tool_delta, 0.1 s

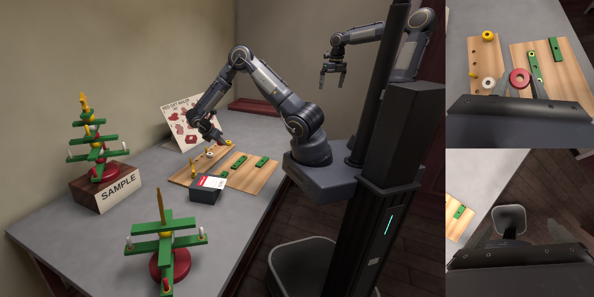R 571 280 1267, 0 100 0, 96 0 28, 110. L -17 511 1085, 49 73 48, 70 0 -72, 41. Base. Camera 656, -1 45 89, 100 1 0

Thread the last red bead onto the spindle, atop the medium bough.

R500500500 L492537460486500515490 B500500500
